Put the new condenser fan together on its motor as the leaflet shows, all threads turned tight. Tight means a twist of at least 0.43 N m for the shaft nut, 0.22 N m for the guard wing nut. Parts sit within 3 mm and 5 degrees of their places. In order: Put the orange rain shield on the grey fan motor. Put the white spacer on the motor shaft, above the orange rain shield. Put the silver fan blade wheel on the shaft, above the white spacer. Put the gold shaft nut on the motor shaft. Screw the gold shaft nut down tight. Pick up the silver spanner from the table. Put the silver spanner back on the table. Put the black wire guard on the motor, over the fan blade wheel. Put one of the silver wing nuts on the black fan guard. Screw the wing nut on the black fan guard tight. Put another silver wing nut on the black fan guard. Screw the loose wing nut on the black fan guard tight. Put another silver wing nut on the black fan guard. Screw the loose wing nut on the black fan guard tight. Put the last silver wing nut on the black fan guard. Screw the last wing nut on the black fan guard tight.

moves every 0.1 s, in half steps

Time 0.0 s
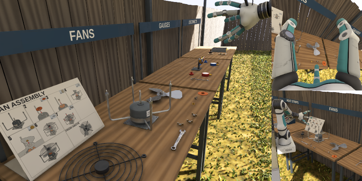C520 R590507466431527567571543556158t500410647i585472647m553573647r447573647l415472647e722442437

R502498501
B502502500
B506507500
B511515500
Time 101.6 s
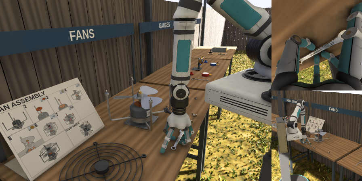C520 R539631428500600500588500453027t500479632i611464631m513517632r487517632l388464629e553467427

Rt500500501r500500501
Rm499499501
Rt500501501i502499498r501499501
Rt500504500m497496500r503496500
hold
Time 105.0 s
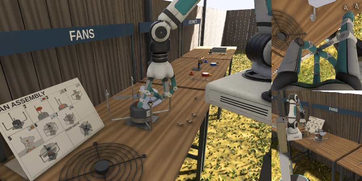C520 R515571417500600500579500439010t500487632i599468641m508511632r493510632l403469642e593443419

R396498472499508502500
R394504472499510502500
R396516472499510502500
R402530472499508502500
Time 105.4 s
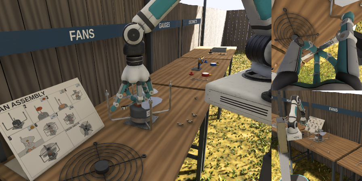C520 R492572411500600500575500434010t500487632i599468641m508511632r493510632l403469642e575450416

R412552475499508502500
R423568480499508502500
R440586485499508502500
R458598488499508502500
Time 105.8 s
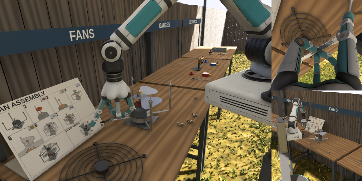C520 R474586406501600500571500429010t500487632i599468641m508511632r493510632l403469642e557463414

R475606493499508502500
R488608497499506502500
R499608498499504502500
R502602499499504502500
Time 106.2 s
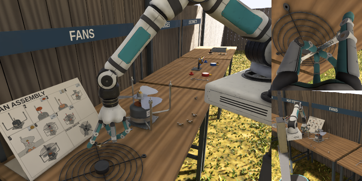C520 R470610405501600500567499426010t500487632i599468641m508511632r493510632l403469642e545477412

R504586499
R504566501
R504544501
R504526501t500503498i502499498r500499499l496499497
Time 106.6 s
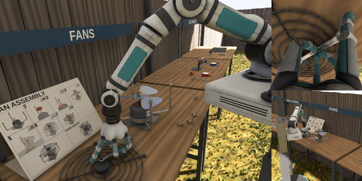C520 R470625405500600500567499425010t500487632i599468641m508511632r493510632l403469642e539487412

R502510501t500501500i501500499m500499500r500499500l499499499
Rt500499500i501500500m500500499r500500501l499500500
Rm501500499r499500500
Rt500498500m501501499r499501500
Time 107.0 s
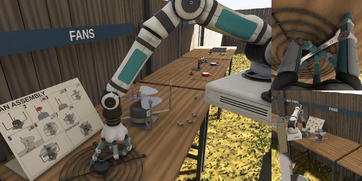C520 R470627405500600500567500425011t500486632i598469642m508512633r493511632l403469642e538488412

Rt500498500
Rt500496500i502499499m502503499r497504500l498499499
Rt500494500i506498496m503504500r496505500l494498496
Rt500496500i509497493l491497494
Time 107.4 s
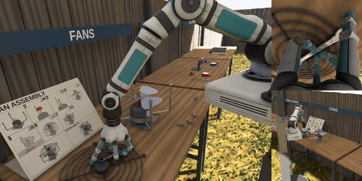C520 R470627405500600500567500425019t500482632i601468639m510514632r490514632l400468640e538488412

Ri509497493l495498496
Rl491497493
Ri506498494l492497493
Ri504498496
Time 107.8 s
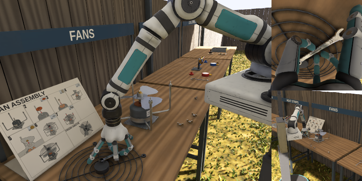C520 R470627405500600500567500425024t500480632i609465633m511516632r488516632l391465633e538488412

hold
Ri502499498l498499498
hold
R505500504
R508500509500502500500
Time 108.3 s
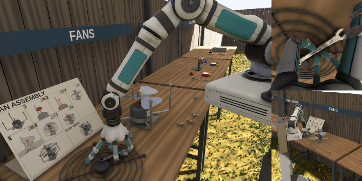C520 R470627405500600500567500425024t500480632i612463629m511516632r488516632l388463630e538488412

R507502506
R503502503
hold
hold
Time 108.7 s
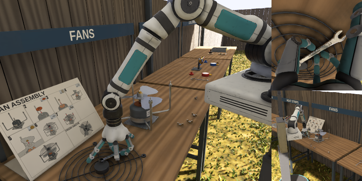C520 R471628406500600500566500425024t500480632i612463629m511516632r488516632l388463630e538488412

Rt500501500m499499500r501499500
Rt500505500m498496500r503496500
hold
Rt500504500m497496500r503496500
Rt500504500m497496500r503496500
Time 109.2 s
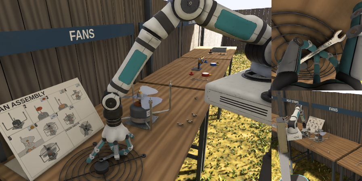C520 R471628406500600500566500425015t500485632i612463629m509512633r491513632l388463630e538488412

Rt500505500m497496500r503496500
Rt500500499m500499500r500499500
Rt500502497i499501501m499498497r501498497l501501501
Rt500505495i494502505m497495495r503495495l505502504
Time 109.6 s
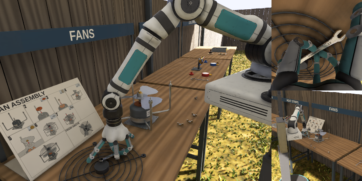C520 R471628406500600500566500425012t500485632i612464630m508511632r492511632l388464630e538488412

Rt500508494m496494494r504494494l506502505
Rt500507495i494502505m497495496r503495496l506502505
Rt500506496i494502505l506502505
Rt500503499i494502505m499497499r501497499l506502505
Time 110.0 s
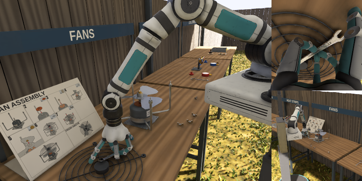C520 R471627406500600500566500425010t500487631i605466636m507511631r493511631l396466636e538488412

Rt500502500i494502504m500498500r500498500l506502504
Rr500498499l503501502
Rt500501499i499500501m500499499r500498499l501500500
Rt500500499i502499499m500499499r500499499l498499499
Rm500500499r500500499
Rt500499500i501500499m500501500r500501500
Rt500499500i501500499m501501500r499501500
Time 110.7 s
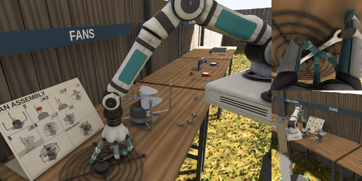C520 R471627406500600500566500425012t500486631i602467638m507511632r492512632l398467638e538488412

Rt500498500m501501500r499501500
Rt500497500m502503500r498502500
Rt500497500r498502500
Ri502500499m502502500l498500499
Rt500499501i506498496l494498495
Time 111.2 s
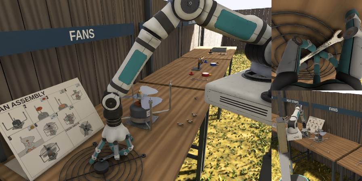C520 R471628406500600500566500425018t500482631i603467637m509514632r490514632l397467638e538488412

Ri507497494m501501500r499501500l493498494
R501500498t500499501i507498494m501501501l494498495
Rt500501501i505498495m500499501r500499501l494498494
R502500501t500504501m498497501r502496501
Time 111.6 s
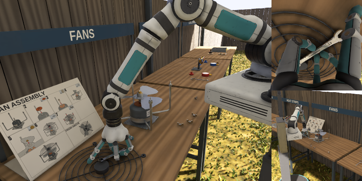C520 R471628406500600500566500425020t500482632i609465633m511515632r490515632l389464631e538488412

R502498501m497496500
Rt500505500i503499497m497496500r503496500
Rt500500499m497496500r501499500
Rt500503497m499498498r502497497l497499497
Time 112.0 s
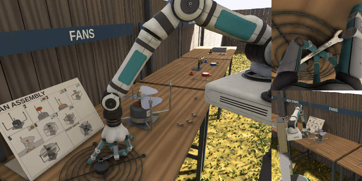C520 R470628406500600500566500425013t500485634i610464632m508512634r492512634l391465633e538488412

Rt500506495i499500501m498496496r503495495l499500499
Rt500509494i496501503m497495494r504493494l502501502
Ri494502505r504494495l505501504
Ri493502505r503494496l505501504
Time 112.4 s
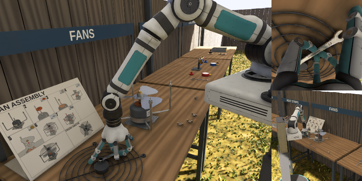C520 R470628406500600500566500425011t500486632i606465635m507511632r493511632l394466636e538488412

Ri494502505l505501503
Ri494502504m498494496l504501503
Ri494502504l503501502
R502494501i497501502l505502503
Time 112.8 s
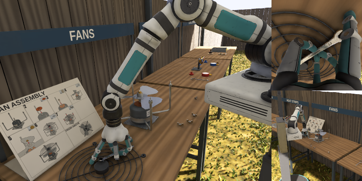C520 R470628406500600500566500425010t500486632i599468640m507511632r493511632l399467639e538488412

R502480501i496502502l503501502
R504460499l503501502
R504436499502504501500i497501502r502494496l504502502
R502418499502508501500i496501502l503501502
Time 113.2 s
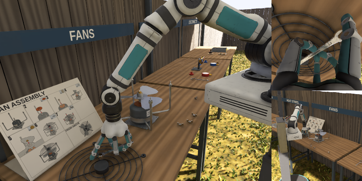C520 R471621406500600500565500424010t500486632i595469642m507511632r493511632l403468642e541483412

R502404501500512500500
R501394502500516500500i498501501l503501501
R502392509500518500500i498501501l501501500
R503394520500520500500
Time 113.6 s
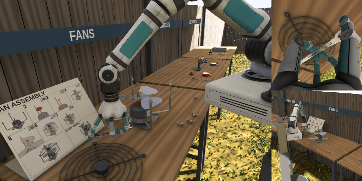C520 R470599407499600500556501417010t500486632i592470644m507511632r493511632l407470643e549471413

R505400535499524498500t500508494i498501501l503501501
R504406551499524498500
R503420568501524496500i498500500r501494496l505501502
R505434583502526494500
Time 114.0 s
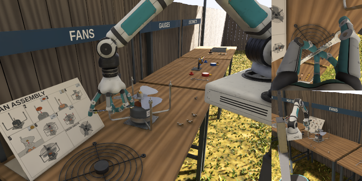C520 R471580417501600500541500409010t500486632i590471645m507511632r493511632l409471644e557463418

R504452593500526494500
R504468601502526494500
R506484604502526494500
R507492606502526494500
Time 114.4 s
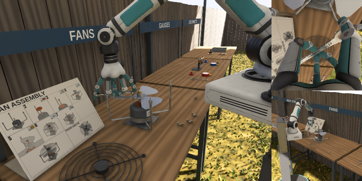C520 R472573438505600500523498403011t500486632i589471645m507511632r492511632l411471645e558462427

R507496606502524494500
R507496606503524497500
R507502606503522497500
R506508602503520497500
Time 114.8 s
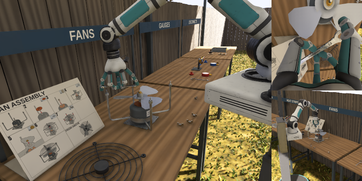C520 R473573461508600499505499400011t500486632i589471645m507511632r492511632l411471645e556466436

R505524591503518497500
R506540574503516497500m499494496r501494497
R507552550503512497500
R505552526502508499500
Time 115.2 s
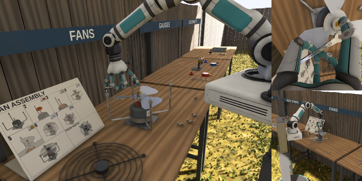C520 R473579476511599499494500400011t500486632i589471645m507511632r492511632l411471645e552473444

R504540509
R503526503
R502512501
R502502499
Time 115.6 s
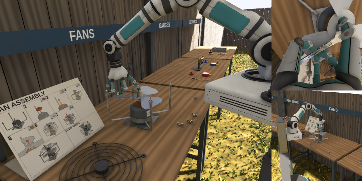C520 R473588479512599500492501400011t500486632i589471645m507511632r492511632l411471645e550476446

hold
hold
R506498500502500501500
R511500499505500504500
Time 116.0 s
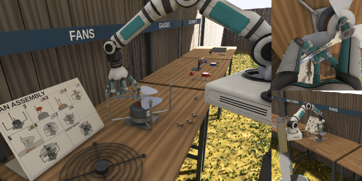C520 R474588479511599501492502400011t500486632i589471645m507511632r492511632l411471645e550476446

R511500499
R511498499
R510498501
R510498501
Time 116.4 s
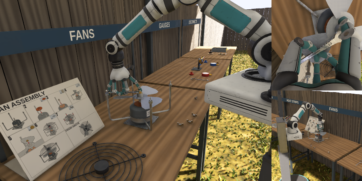C520 R475588479510599502492503400011t500486632i589471645m507511632r492511632l411471645e551474445

R508498500
R508498500
Rm500493497r500493497
hold
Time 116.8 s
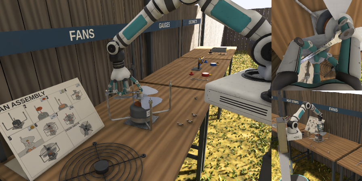C520 R476589479510599502492503400011t500486632i589471645m508511632r492510632l411471645e552474445

hold
R506496502501502498500
R510496503
R512498501502502501500
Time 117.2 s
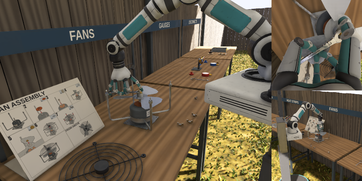C520 R477589479511599502491503400011t500486632i589471645m508511632r492510632l411471645e552474445

R510498501
R508498500
R508498500
hold
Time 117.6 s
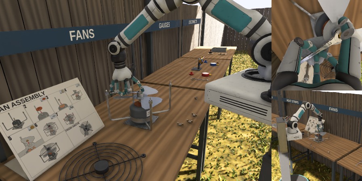C520 R478589479510599503490504401011t500486632i589471645m508511632r492510633l411471645e553473445

hold
R502496501
hold
R504496501500502500500
R504496507500512500500
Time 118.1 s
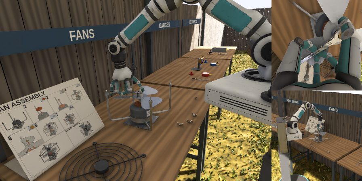C520 R478589480511599503489504401011t500486632i589471645m508511632r492510632l411471645e553473445

R504498514500522500500
R505498518500528500500
R507498519500528500500
R507496519500528500500
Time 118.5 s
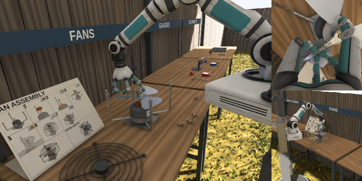C520 R479589483511599501472504404011t500486632i589471645m508511632r492511633l411471645e553474447

R508496521500528500500
R510498522500530500500
R512498522500530500500m498493495r500492496
R513498520500528500500
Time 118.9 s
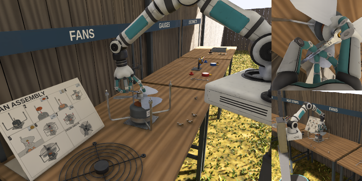C520 R480589487511599498450504413011t500487632i589471645m508511633r492512633l411471645e553475450

R515496521499528502500
R513496518500524500500
R513496514500518500500
R510498509
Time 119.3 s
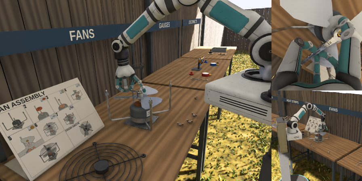C520 R481589489511599496438504422011t500487632i589471645m508511633r493512633l411471645e554475451

hold
hold
R504498499502492501500
R501498496502482501500
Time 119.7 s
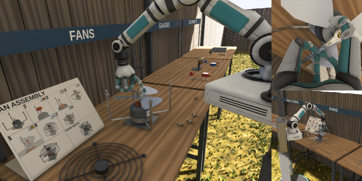C520 R481589489510599497440504420011t500487632i589471645m508511633r492512633l411471645e554475451

R500498494500480500500
R498498491500486500500
R500498494500492500500
R501496496
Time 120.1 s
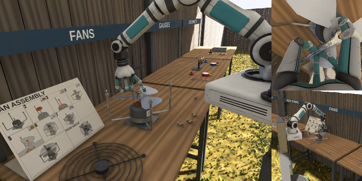C520 R481589488511599498448504415011t500487632i589471645m507511632r492511633l411471645e554475450

hold
hold
hold
R502498499
hold
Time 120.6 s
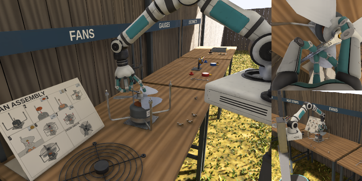C520 R481589488511599498448504415011t500487632i589471645m507511632r492511633l411471645e553475450

R502498499t500507495r501492494
R502498499
hold
hold
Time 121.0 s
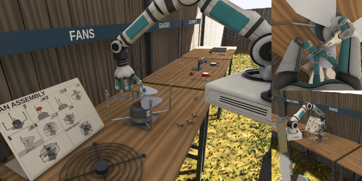C520 R481589488511599498448504415010t500486632i589471645m508510632r492510632l411471645e553475450

R500496500
R496496501
R493496502
R491496504
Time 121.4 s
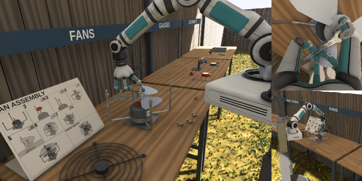C520 R479589488511599498448504415010t500486632i589471645m508510632r492510632l411471645e553476450

R487494502r500493496
R487492502
R494478500
R507464491499498502500t500506495m500496498r500495498l499500500
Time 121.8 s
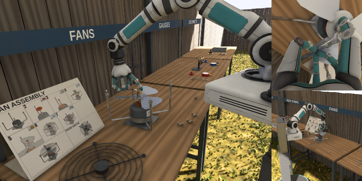C520 R477586489511599498448504415009t500486633i589471645m507509630r491508631l411471645e552477451

R527454470499492502500t500504497i503499499m502499500r500499500l497499499
R547458451499480504500i508498497m503500501r500500501l493498496
R562468435498462506500i510497495l491497495
R572478423498448508500i508498495r500499500l491497495
